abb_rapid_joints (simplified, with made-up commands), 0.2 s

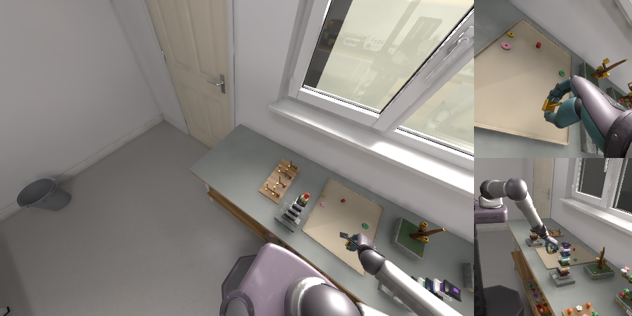R joints 76 81 44 119 17 -38 -79, 432 -163 71, -1 0 -100, 98 -20 0, 21, tips 15 26 124, 24 62 126, 6 62 125, -10 42 56, -22 41 51. Torso joints 775. Base. Camera 0 197 932, 47 37 -80, 61 -79 0
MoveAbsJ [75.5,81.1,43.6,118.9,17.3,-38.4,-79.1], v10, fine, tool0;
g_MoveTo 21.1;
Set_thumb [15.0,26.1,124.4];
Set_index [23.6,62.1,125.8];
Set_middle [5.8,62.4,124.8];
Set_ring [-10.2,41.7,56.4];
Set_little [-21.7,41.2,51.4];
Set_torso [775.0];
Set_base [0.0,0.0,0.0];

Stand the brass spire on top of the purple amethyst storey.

MoveAbsJ [78.1,71.6,45.3,121.3,22.9,-31.9,-80.7], v200, fine, tool0;
g_MoveTo 6.5;
Set_thumb [16.3,42.1,120.3];
Set_index [21.9,53.1,122.5];
Set_middle [5.5,55.3,122.1];
Set_ring [-10.5,41.9,56.1];
Set_little [-21.3,41.2,51.1];
Set_base [0.0,0.1,0.0];
